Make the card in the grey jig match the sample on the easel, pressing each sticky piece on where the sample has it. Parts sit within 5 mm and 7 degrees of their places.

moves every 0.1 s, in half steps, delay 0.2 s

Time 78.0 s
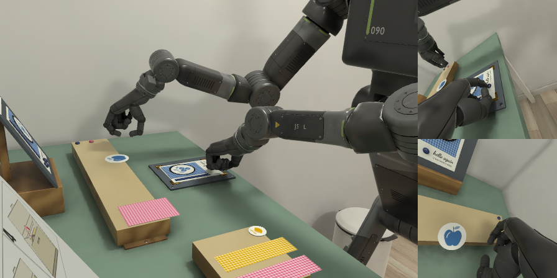C518 R444581494501600500400501504011t518528607i518565608m506543574r490540566l478539559e541551524 L514597466491599510567513427000t533422595i528389621m505459564r490462559l478462555e582534385

R396504521 Li501502501
R415504518
R429502515 Li501502501
R445502510
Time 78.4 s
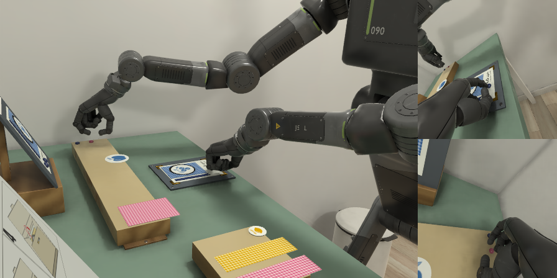C518 R423583499501600500400501504011t518528607i518565608m506543574r490540566l478539559e525538518 L514597466491599511567514428000t533422595i529389621m505459564r490462559l478462555e583535385

R459500507 Li500503502
R480500503
hold
Li501501501
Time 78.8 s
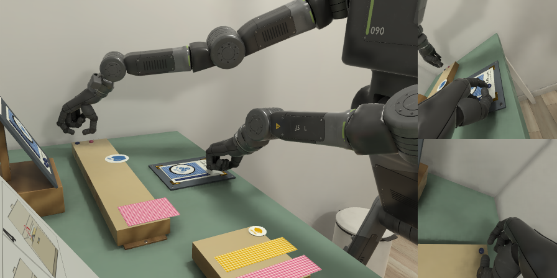C518 R412584501501600500400501504011t518528607i518565608m506543574r490540566l478539559e513520512 L514597466490599511567514428000t533422595i529389621m505459564r490462559l478462555e583535385

Li501501500
hold
Li501502500
hold
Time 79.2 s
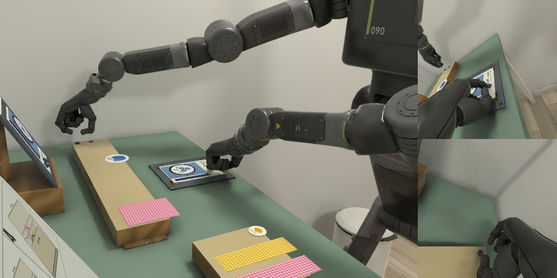C518 R411584501500600500400500504011t518528607i518565608m506543574r490540566l478539559e511516511 L514597466490599511568514428000t533422595i529389622m505459564r490462559l478462555e583535384

Li501503501
R506496498
Li501504501
hold
hold
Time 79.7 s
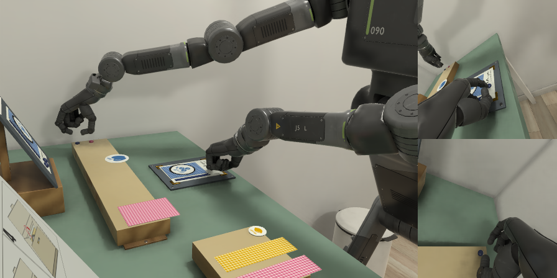C518 R411584501500600500400500504011t518528607i518565608m506543574r490540566l478539559e512517511 L514597466490599511568514428000t533422595i529389621m505459564r490462559l478462555e583535385

hold
R502502500 L506494498i501504502
R502508500e481452485 L504478496i500505502
R504508498e481450483 L499456482496502498500
